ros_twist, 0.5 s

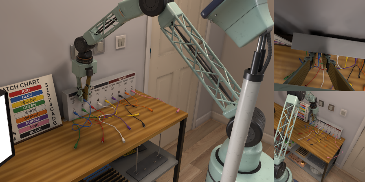R 899 221 139, 12 0 -99, -1 -100 0, 25. Camera -284 1011 849, 62 -66 -43, -71 -70 4

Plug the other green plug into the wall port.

twist: {linear: {x: -0.115, y: 0.009, z: 0.081}, angular: {x: 0.00, y: -0.01, z: 0.22}}
gripper: {position: 0.025}
